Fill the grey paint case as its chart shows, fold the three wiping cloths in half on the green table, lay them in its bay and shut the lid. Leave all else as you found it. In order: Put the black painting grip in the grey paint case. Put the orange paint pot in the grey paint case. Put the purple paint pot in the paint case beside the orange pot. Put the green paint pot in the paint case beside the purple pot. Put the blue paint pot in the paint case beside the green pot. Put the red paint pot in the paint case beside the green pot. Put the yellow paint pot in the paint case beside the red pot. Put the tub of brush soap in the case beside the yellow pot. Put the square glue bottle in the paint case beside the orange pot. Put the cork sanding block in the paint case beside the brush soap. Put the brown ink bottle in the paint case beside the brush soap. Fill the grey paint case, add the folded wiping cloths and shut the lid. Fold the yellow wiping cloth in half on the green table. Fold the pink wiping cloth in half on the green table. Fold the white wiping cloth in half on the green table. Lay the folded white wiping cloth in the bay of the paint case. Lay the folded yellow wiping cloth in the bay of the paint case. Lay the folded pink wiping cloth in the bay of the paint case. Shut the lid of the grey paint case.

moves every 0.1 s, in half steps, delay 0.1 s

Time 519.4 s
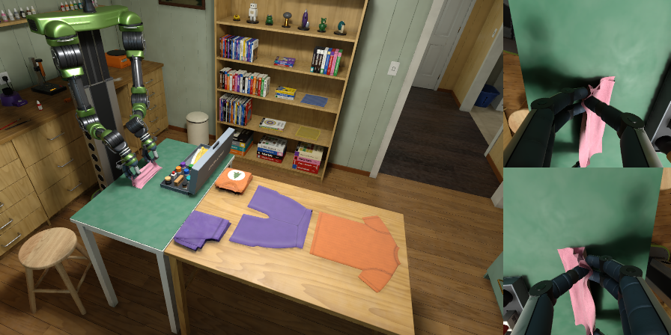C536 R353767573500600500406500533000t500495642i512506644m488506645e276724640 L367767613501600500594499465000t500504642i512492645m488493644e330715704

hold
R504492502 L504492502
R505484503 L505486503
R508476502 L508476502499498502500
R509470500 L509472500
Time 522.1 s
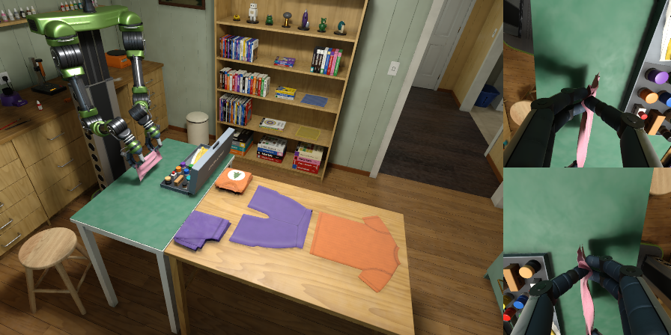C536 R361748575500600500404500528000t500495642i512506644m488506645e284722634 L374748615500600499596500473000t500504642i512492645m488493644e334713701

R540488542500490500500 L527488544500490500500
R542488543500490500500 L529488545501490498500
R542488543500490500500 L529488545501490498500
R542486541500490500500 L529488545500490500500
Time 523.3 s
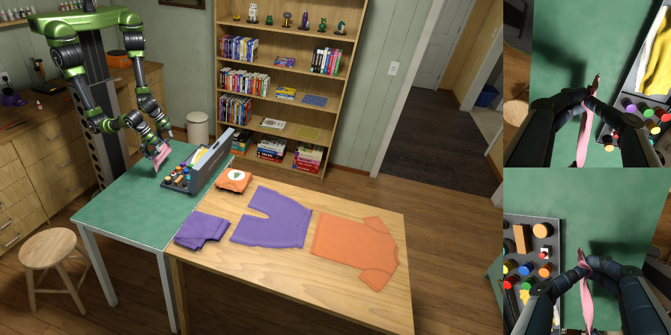C536 R378744590500600500401500515000t500495642i512506644m488506645e291720634 L385744632500600500599500485000t500504642i512492645m488493644e336717710

hold
B500503499
B500511496
L500498504498500499500 B501524492
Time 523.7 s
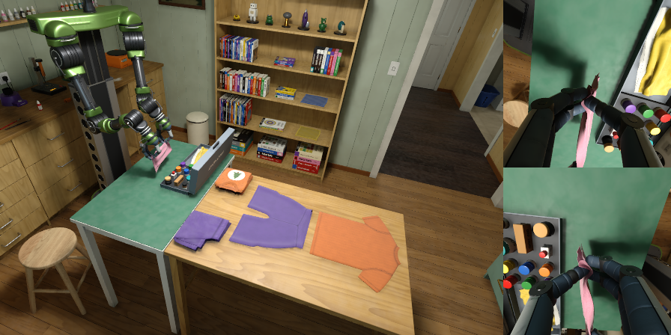C536 R378744590500600500401500515000t500495642i512506644m488506645e292720634 L385744632500600500599500485000t500504642i512492645m488493644e336717710

B502537489
B502549486
B503557483
B503564480
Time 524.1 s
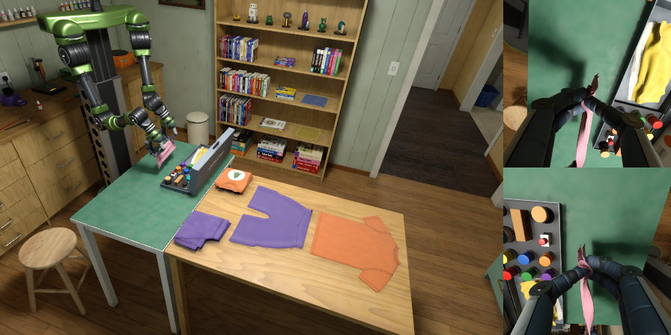C536 R382744600500600500402500519000t500495642i512506644m488506645e297720645 L392744642500600500598500481000t500504642i512492645m488493644e343717720

L497500501 B504567479
B503568479
B504566479
B503563480
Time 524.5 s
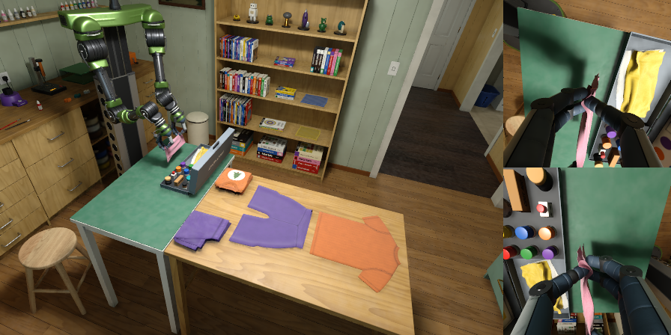C536 R391744617500600500403500525000t500495642i512506644m488506645e308720666 L403744658500600500597500476000t500504642i512492645m488493644e359717738

B503556482
B502547486
B502536489
B501524493
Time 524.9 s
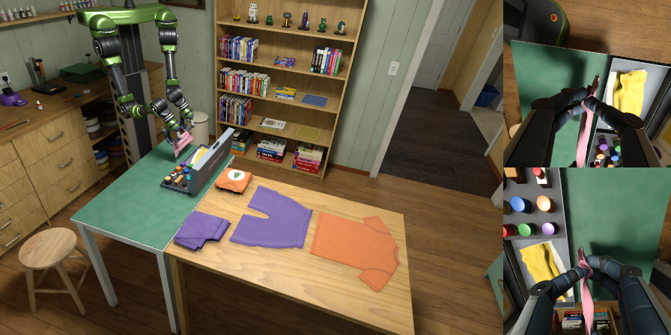C536 R398744630500600500404500529000t500495642i512506644m488506645e318720685 L412744670500600499596500471000t500504642i512492645m488493644e373717754

B500511496
hold
hold
hold
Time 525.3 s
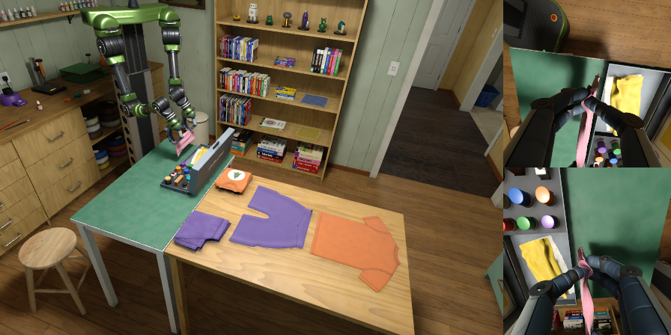C536 R400744633500600500405500530000t500495642i512506644m488506645e321720690 L414744673500600500595500470000t500504642i512492645m488493644e377717758

hold
hold
R515498501 L513498500
R525498494 L525498494
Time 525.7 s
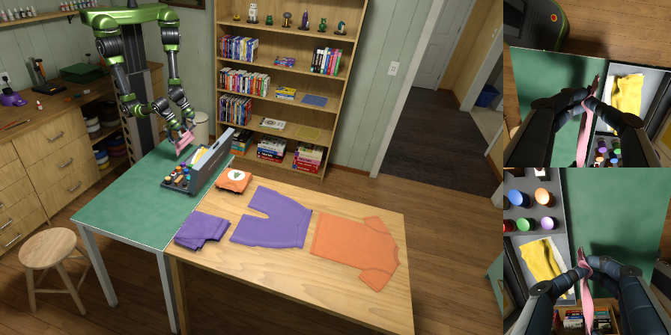C536 R400744633500600500405500530000t500495642i512506644m488506645e321720689 L414744673500600500595500470000t500504642i512492645m488493644e377717758

R540498486 L540498486
R554498482 L553498483
R564498478 L561498481
R570498479 L566498479
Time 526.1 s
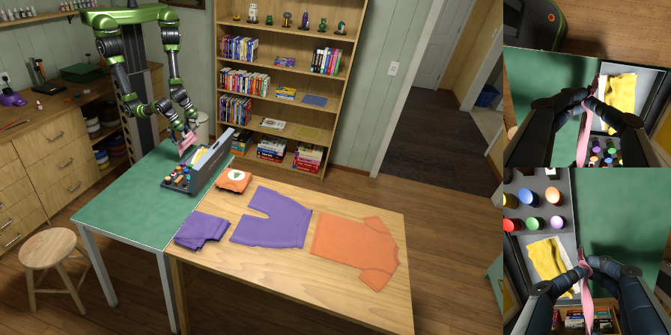C536 R406744631500600500405500530000t500495642i512506644m488506645e325719687 L420744671500600500595500470000t500504642i512492645m488493644e379716755

R572498480 L569498478
R570496479 L569498478
R571496477 L569498478
R571498477 L568500480
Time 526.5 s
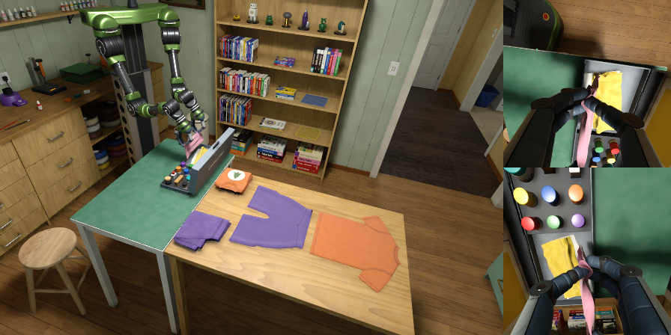C536 R417744627499600500405499530000t500495642i512506644m488506645e333714682 L430744667500600500595500470000t500504642i512492645m488493644e383712751

R568500480 L565500481
R562500482 L560502482
R555502483 L552504485
R548504483 L545504486
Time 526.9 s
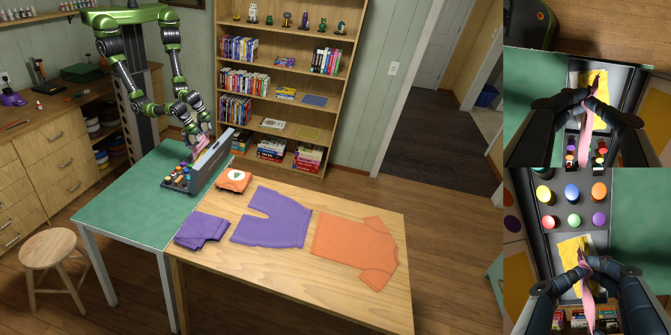C536 R427744623499600500405499530000t500495642i512506644m488506645e341709678 L440745664500600500595500470000t500504642i512492645m488493644e388709747

R545506486 L541506489
R542508487 L539506488
R539508488 L537510489
R537510489 L534510490
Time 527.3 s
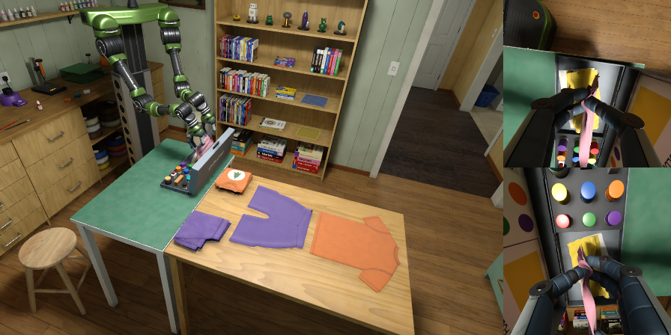C536 R435746621500600500405499530000t500495642i512506644m488506645e347704675 L447746661500600500595500470000t500504642i512492645m488493644e392706744

R534512490 L530512493
R529514492498500499500 L526514493
R521516494 L520518496
R512520497 L515520496
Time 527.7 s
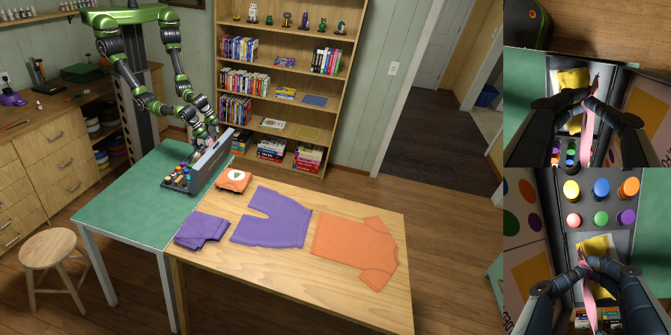C536 R440748619500600500405500530000t500495642i512506644m488506645e351700673 L451748660500600500595500470000t500504642i512492645m488493644e395704742

R507522499 L509524500
R504524500 L504524500
R502524501 L502524501
R502524501 L502524501
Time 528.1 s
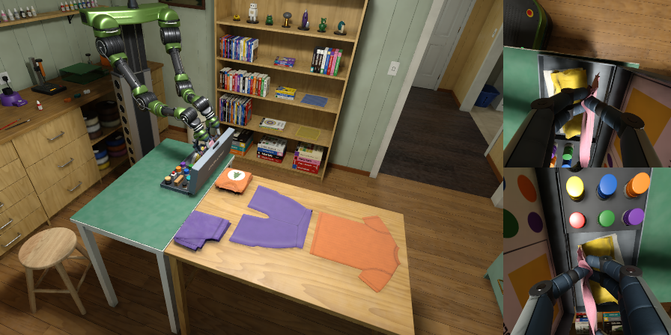C536 R441751618500600500405500530000t500495642i512506644m488506645e352699672 L453752659500600500595500470000t500504642i512492645m488493644e396703741

R499522502 L501522503
R499520502 L499522502
R499520502 L498520504
R496520503 L496518503
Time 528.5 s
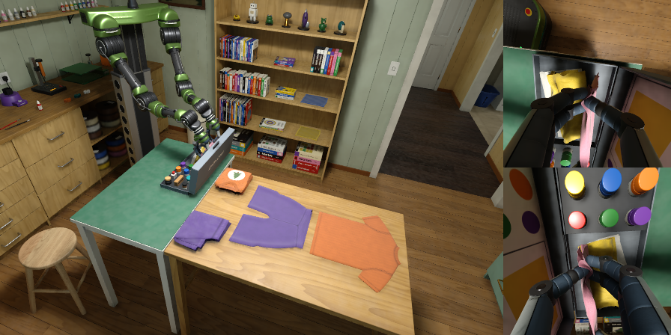C536 R442755618500600500405500530000t500495642i512506644m488506645e353699672 L453755659500600500595500470000t500504642i512492645m488493644e396703741

R496518503 L494516504
R496516503 L494514504
R497514501 L493512505
R497512501 L494510504
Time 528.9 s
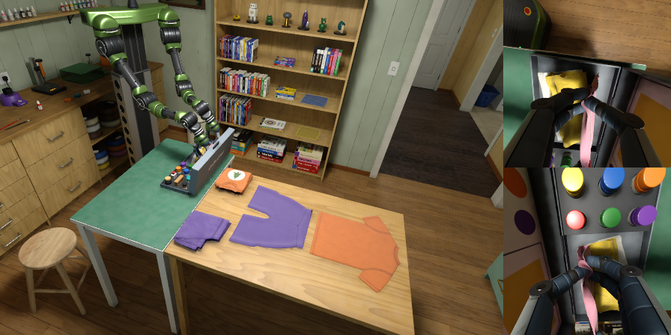C536 R441758618500600500405500530000t500495642i512506644m488506645e353699672 L453758659500600500595500470000t500504642i512492645m488493644e395703741

hold
hold
hold
R498498504
hold
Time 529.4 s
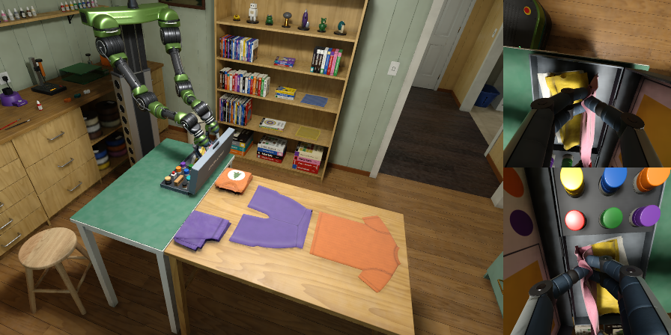C536 R441760618500600500405500530000t500495642i512506644m488506645e353699672 L452759659500600500595500470000t500504642i512492645m488493644e395703742

hold
hold
hold
R497498501
L497498501
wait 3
R494498504 L496500505
R491500505 L493502505
R488504507 L488506507
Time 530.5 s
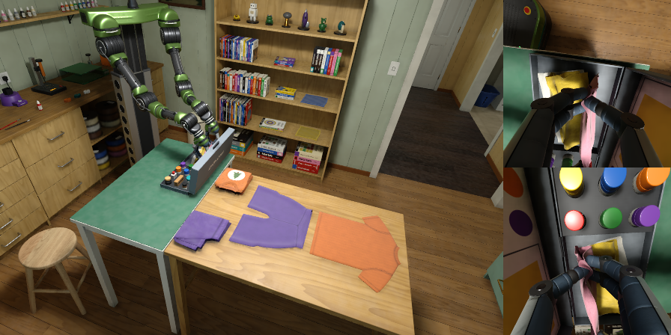C536 R441760618500600500405500530000t500495642i512506644m488506645e352699672 L452759659500600500595500470000t500504642i512492645m488493644e395703742

R486506506 L483506507
R483506507 L480508508
R481508506 L478510509
R480510508 L480512510
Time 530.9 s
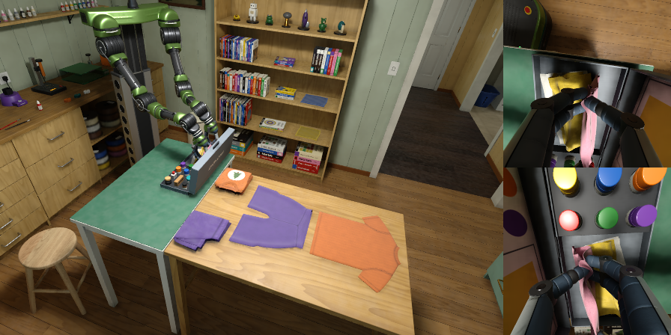C536 R439761619500600500405500530000t500495642i512506644m488506645e351701673 L450760660500600500595500470000t500504642i512492645m488493644e394705743

R481510506 L480512508
R483510507 L480512508
R483512507 L480514508
R483514507 L480516508
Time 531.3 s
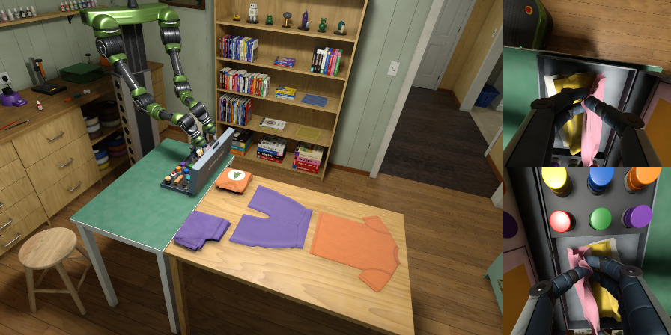C536 R437762620500600500405500530000t500495642i512506644m488506645e348703674 L447762661500600500595500470000t500504642i512492645m488493644e392706744

R486514506 L483516507
R486514506 L483516507
R486516506 L484516506
R486514506 L484516506
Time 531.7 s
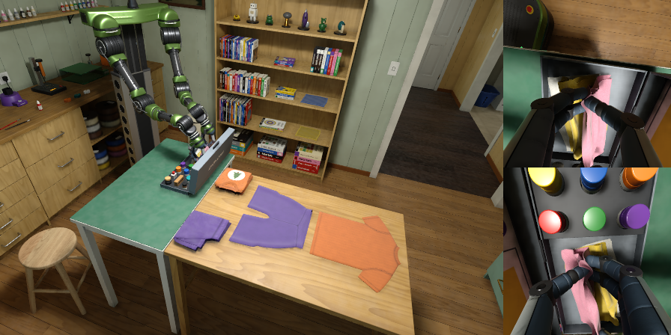C536 R434765620500600500405500530000t500495642i512506644m488506645e346705675 L445765662500600500595500470000t500504642i512492645m488493644e390708746

R487514505 L486516506
R488512505 L486516506
R489514504 L488514507
R491512505 L488514505
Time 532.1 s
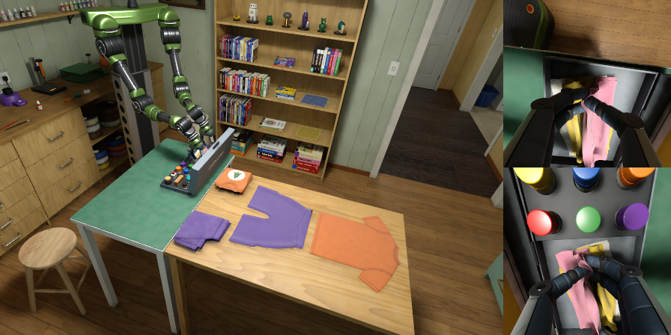C536 R433767621500600500405500530000t500495642i512506644m488506645e345706676 L443767662500600500595500470000t500504642i512492645m488493644e389709747

R492512503 L490512506
R494508504 L493510505
R495506502 L494508504
R496502503
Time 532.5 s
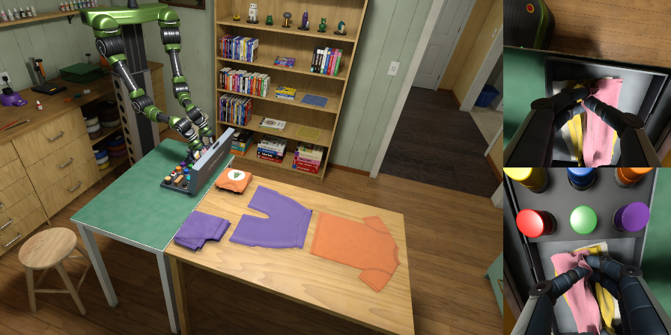C536 R431769621500600500405500530000t500495642i512506644m488506645e344707677 L441770663500600500595500470000t500504642i512492645m488493644e388709747

hold
hold
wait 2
R496498503499500497500 L498500504
R496500505 L496500505499500497500
